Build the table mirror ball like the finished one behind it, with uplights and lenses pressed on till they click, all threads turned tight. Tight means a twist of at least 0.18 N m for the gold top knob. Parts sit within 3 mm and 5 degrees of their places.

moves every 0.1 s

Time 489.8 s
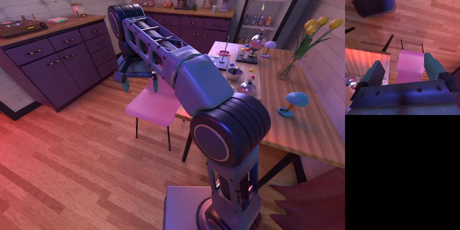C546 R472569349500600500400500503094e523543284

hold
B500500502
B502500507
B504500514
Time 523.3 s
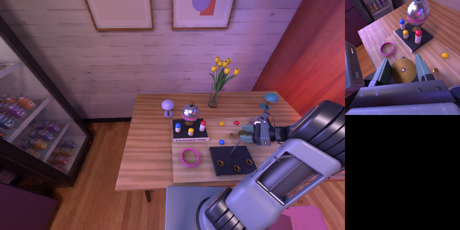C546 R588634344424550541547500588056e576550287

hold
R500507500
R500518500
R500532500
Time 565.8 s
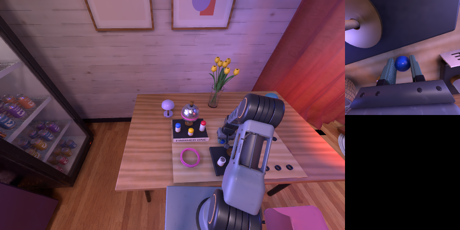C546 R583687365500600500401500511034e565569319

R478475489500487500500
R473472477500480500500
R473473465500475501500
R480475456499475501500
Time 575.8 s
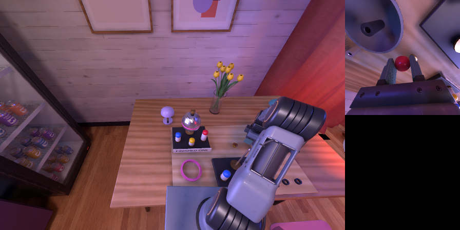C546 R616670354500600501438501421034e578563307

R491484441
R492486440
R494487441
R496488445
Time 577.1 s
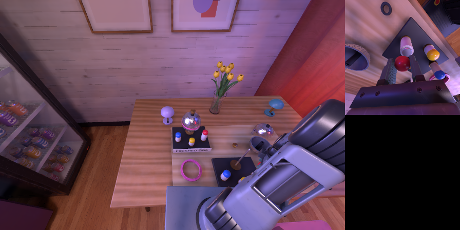C546 R612660313500600500438500421034e568544280

R502506487
R501510494
R500512498
R500513499
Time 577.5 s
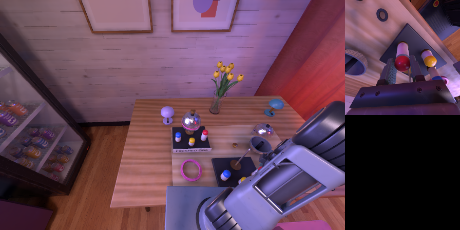C546 R613664309500600500438500421034e571545280

R500512500
R500513500
R500511500
R500511500
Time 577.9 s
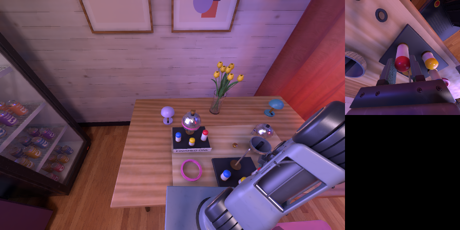C546 R613666309500600500438500421034e573546282

hold
hold
R500508500
R500505500
R500502500
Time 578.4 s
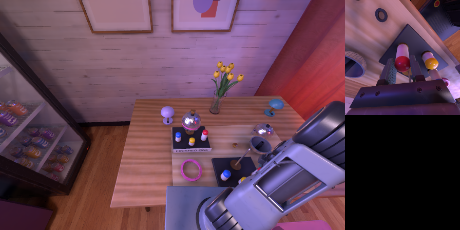C546 R613666309500600500438500421034e572546281

R500499500
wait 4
R500499500500500500514
hold
hold
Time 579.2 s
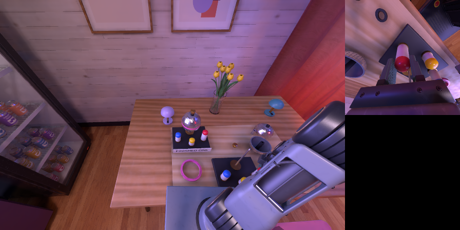C546 R613666309500600500438500421034e572546281

hold
hold
hold
R500496500
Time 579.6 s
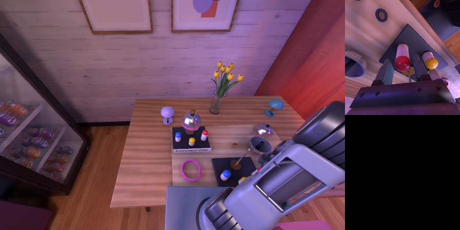C546 R613666309500600500438500421048e572546281

R500490500
R502485506499499498500
R505482515498498496500
R510484527496496492500
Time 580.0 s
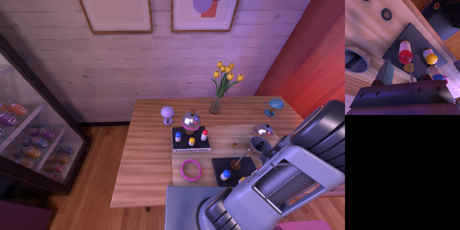C546 R614660312503600499439501420048e568544280

R516489541494494487500
R520495551493492483500
R522499555492491480500
R523502556491490478500
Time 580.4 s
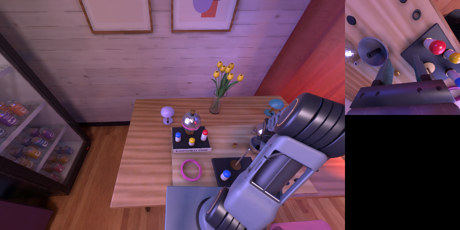C546 R622657333527596489450505414048e568549292

R523505557491488476500
R523508557491488476500
R523510556491489476500
R523513555491489476500
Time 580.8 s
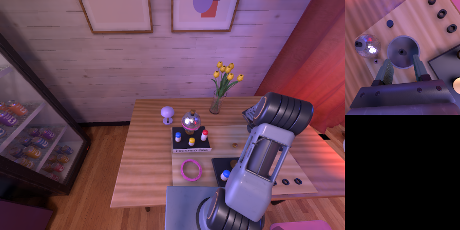C546 R632660358561578484467506406048e570563311

R523517554491489478500
R522520549493490481500
R519524541494492485500
R515523529496495490500
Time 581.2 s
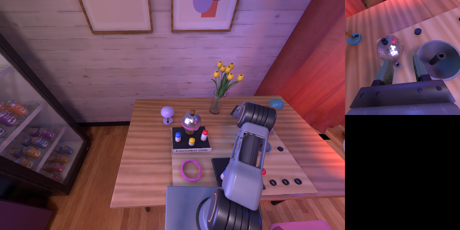C546 R642668379582555486482502402048e572586327

R510518517498497494500
R506511507499498497500
hold
hold
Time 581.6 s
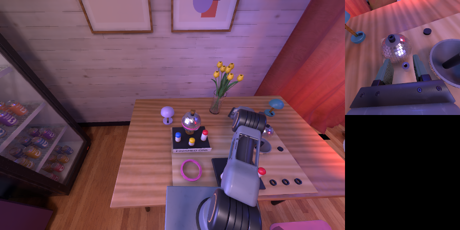C546 R644674384586550487485500401048e573596330

hold
hold
R504506499
R508512498
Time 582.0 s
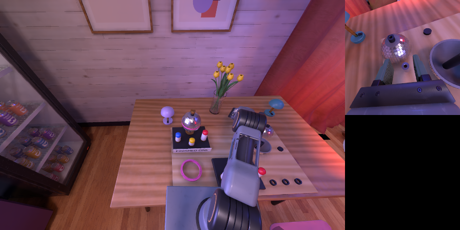C546 R645674384586550487485500401048e574596330

R510520497499500500500
R508524497
R505522498
R502516500
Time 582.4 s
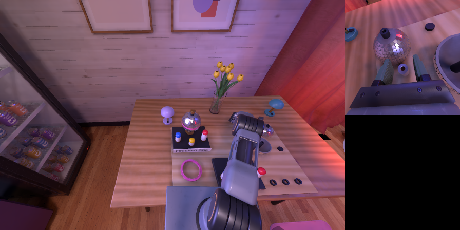C546 R648684382586550487485500401048e576604330

R500508500
hold
hold
R500500500500500500462
hold
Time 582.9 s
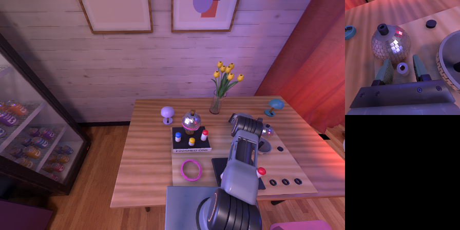C546 R648686383586550487485500401048e576606330

hold
hold
hold
hold
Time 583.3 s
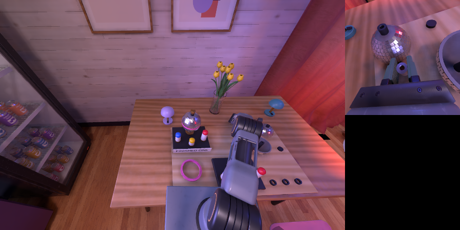C546 R648686383586550487485500401021e576606330

hold
hold
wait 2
R499493499
R497485498
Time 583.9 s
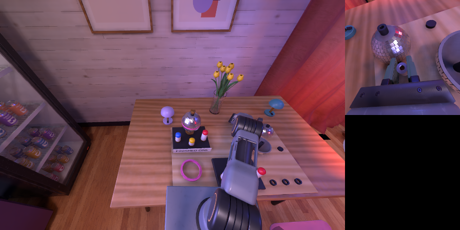C546 R648685382586550487485500401021e576605330

R490473492500501500500
R482463485500502500500
R475458478500503500500
R470459473500503500500
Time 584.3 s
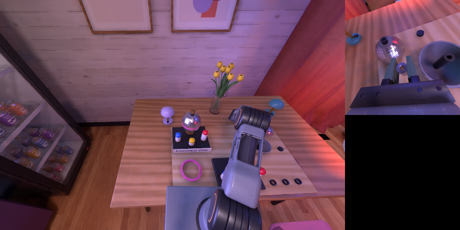C546 R641670377585550485483500401021e572587327

R467460469500504500500
R466461467499505500500
R466463465499505500500
R466465464500504500500
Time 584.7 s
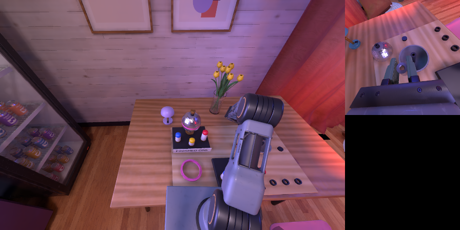C546 R626653363585550481478500403021e563566317

R466466463500504500500
R465467462499505500500
R466467462499505500500
R467468462500504501500
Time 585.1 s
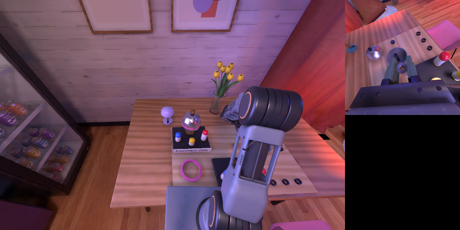C546 R611638347583550476472500404021e553550303

R469471464500503501500
R473474468499503500500
R481480478
R489487487
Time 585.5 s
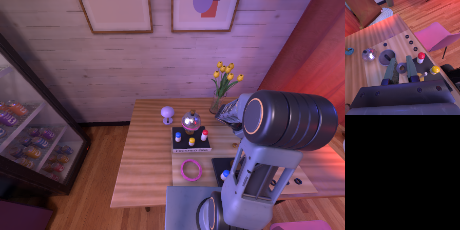C546 R599626334582550473469500405021e547542287

R495494494
hold
hold
hold
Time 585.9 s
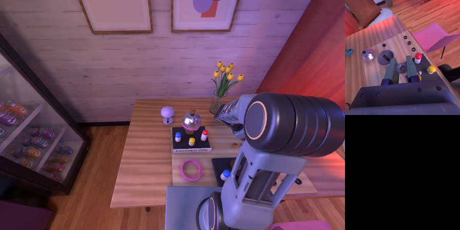C546 R598625332582550472469499405021e546541285

R498500495
R495501489
R492502482
R491503478
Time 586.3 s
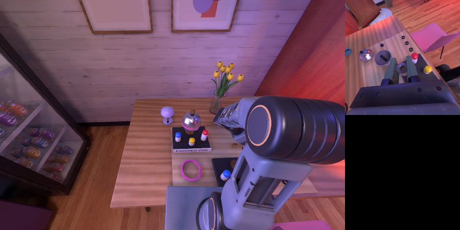C546 R595626326582550473469499405021e545540281

R493505484
R496507493
R499509498
R500509499
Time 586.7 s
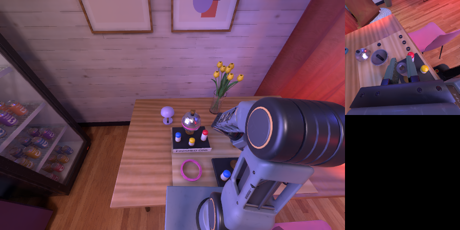C546 R594629323582550472469499405021e544540280

R500506500
hold
hold
hold
R500508500
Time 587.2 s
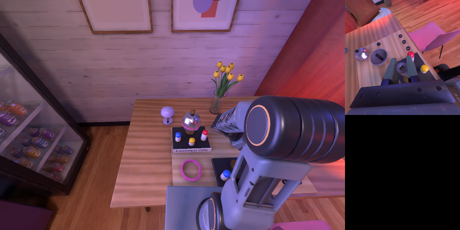C546 R594630323582550472469499405021e545540282

R500518500
R500532501
R500544501
R501551501
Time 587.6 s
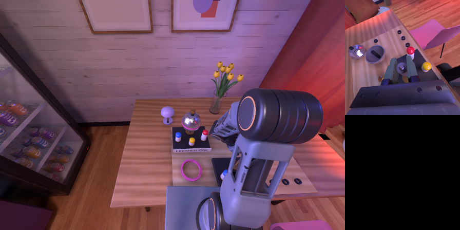C546 R594644323582550472468499405021e546545295

R501552501
R500551502
R500549502
R501539502
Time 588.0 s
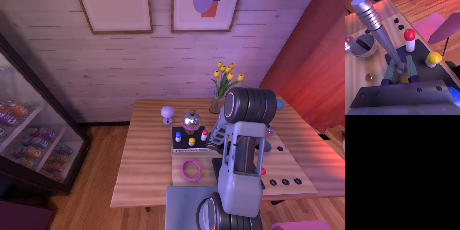C546 R594666323582549472468499405021e549559315

R501528502
R500518502
R500512502
R501505502
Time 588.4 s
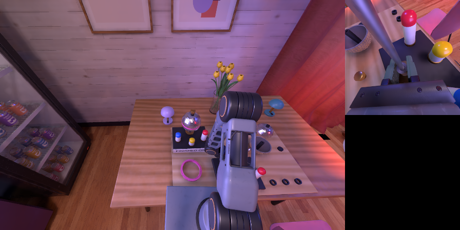C546 R594676322582549472468499405021e550567322

hold
hold
R500500501500500500500
hold
hold
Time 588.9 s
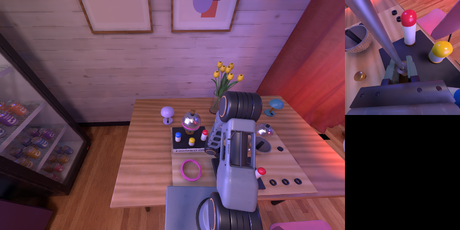C546 R593676322582549472468500405021e550567322

hold
R500500500
hold
hold
hold
R500500500500500500514
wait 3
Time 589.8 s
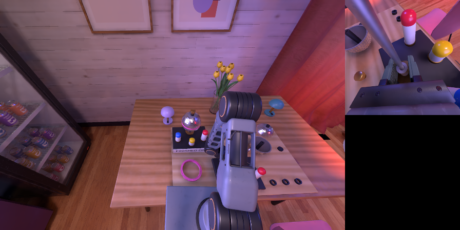C546 R593676322582549472468500405031e550567322

hold
hold
R499499501
R495496503500500501500
R489492507
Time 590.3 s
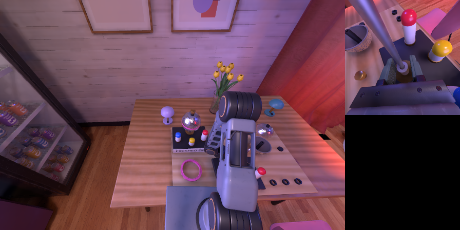C546 R592675323582550472468500405035e549566321

R482486512
R481482519500500500509
R493483529
R509488536
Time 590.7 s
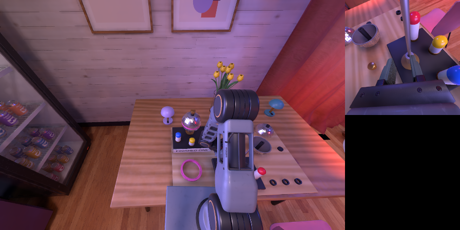C546 R587668332582550473468500405035e544562318

R527493539
R541495537
R550497531
R555498524
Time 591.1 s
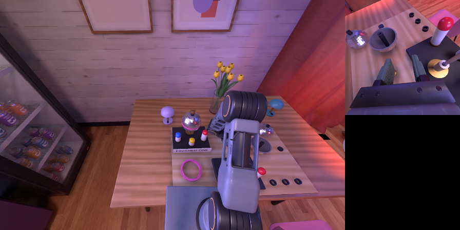C546 R603666347582550472468499405044e553566320

R557497516
R558496511
R555497507
R547497505
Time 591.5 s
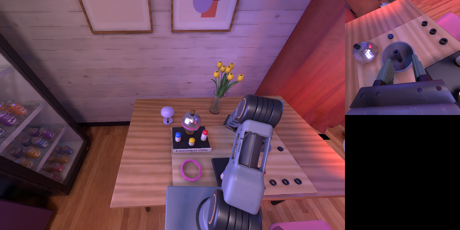C546 R628664353582550472468499405044e567571320

R532498505
R518500506
R508501504
hold
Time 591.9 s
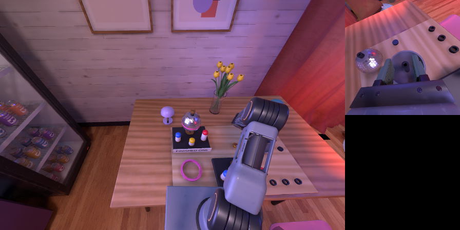C546 R638664355582550472468499405044e571573319

hold
hold
R504505498501500500500
R508511495
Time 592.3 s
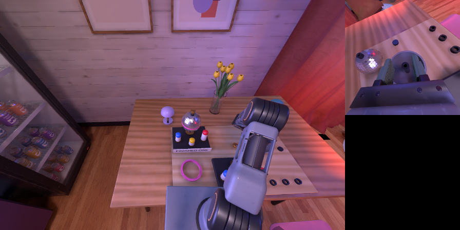C546 R639666354582550473468500405044e572574320

R510520495
R509525496
R505524497
R501517499
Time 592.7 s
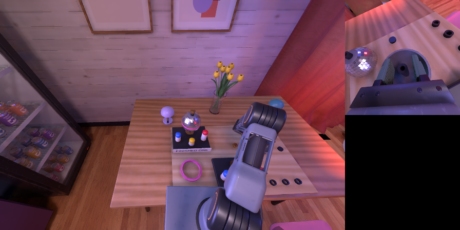C546 R642675352582550473468500405044e576580322

R499509500
hold
R500500500
R500500500500500500465
hold
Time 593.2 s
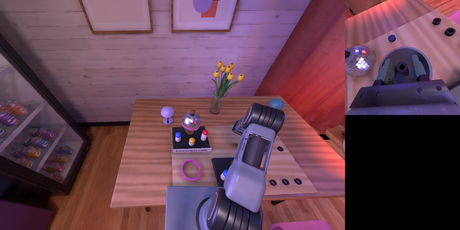C546 R642677352582550473468500405044e576582323

hold
hold
hold
hold
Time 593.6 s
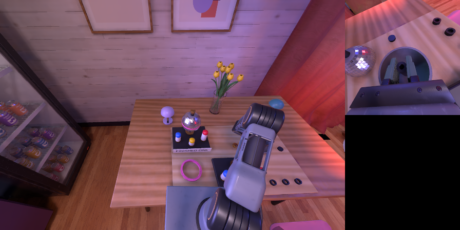C546 R642677352582550473468500405019e576582323

hold
hold
R499492499
R496483498
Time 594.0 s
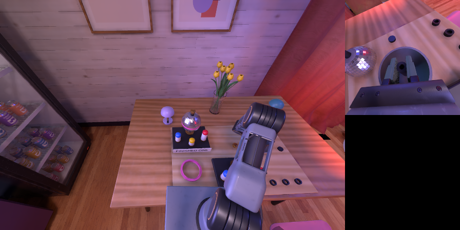C546 R641675352582550473468500405019e576581322

R487469493
R478459488
R473451485
R470449482
